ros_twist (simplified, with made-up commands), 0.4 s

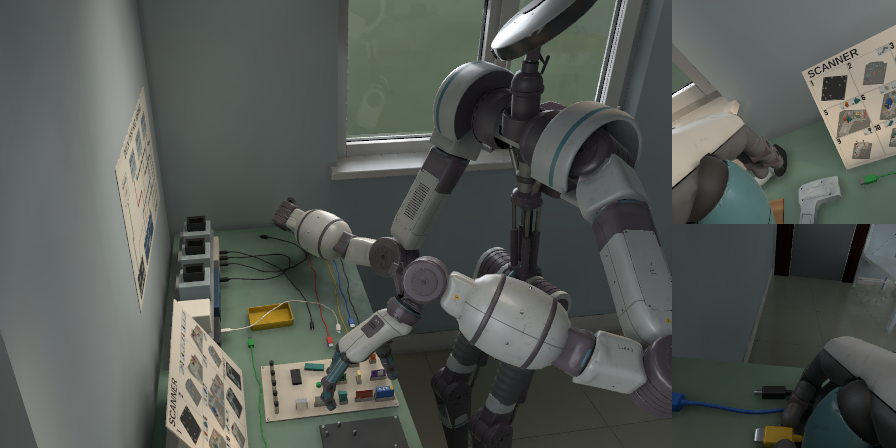R 215 -691 720, -19 -37 -91, -86 51 -3, 4, tips 24 39 134, 27 73 136, 9 54 93. L 604 274 1052, 0 0 -100, -100 0 0, 119, tips 21 14 152, 30 -130 154, 6 -130 154. Base. Camera 1069 1058 1911, -40 -78 -49, -89 46 1

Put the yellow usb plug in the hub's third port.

right_twist: {linear: {x: 0.000, y: 0.000, z: 0.006}, angular: {x: 0.00, y: 0.00, z: 0.00}}
right_gripper: {position: 0.000}
right_thumb: {thumb_x: 0.005, thumb_y: 0.041, thumb_z: -0.022}
right_index: {index_x: 0.009, index_y: -0.038, index_z: -0.026}
right_middle: {middle_x: 0.000, middle_y: -0.003, middle_z: -0.009}
left_twist: {linear: {x: 0.000, y: 0.000, z: 0.000}, angular: {x: 0.00, y: 0.00, z: 0.00}}
left_gripper: {position: 0.119}
left_thumb: {thumb_x: 0.000, thumb_y: 0.000, thumb_z: 0.000}
left_index: {index_x: 0.000, index_y: 0.000, index_z: 0.000}
left_middle: {middle_x: 0.000, middle_y: 0.000, middle_z: 0.000}
cmd_vel: {linear: {x: 0.000, y: 0.000}, angular: {z: 0.000}}
